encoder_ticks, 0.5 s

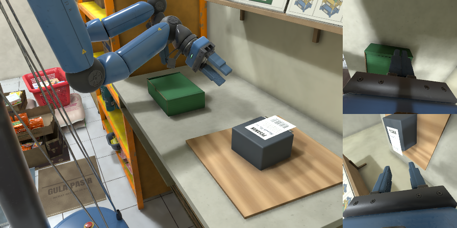R joints -15 5 101 -57 -93 -4, 516 -288 1055, 31 -78 -54, 1 57 -82, 42. L joints -11 17 90 0 -103 -87, 543 123 986, 7 -2 -100, 99 -14 7, 5. Torso joints 822. Base. Camera -18 -949 1401, 41 77 -48, 86 -50 -6
1872,2100,3195,1401,985,2008,42,1920,2244,3072,2050,873,1063,5,822,0,0,2048

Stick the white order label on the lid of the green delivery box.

1940,2270,2829,1175,881,2376,42,1918,2244,3072,2048,874,1065,8,822,0,0,2048
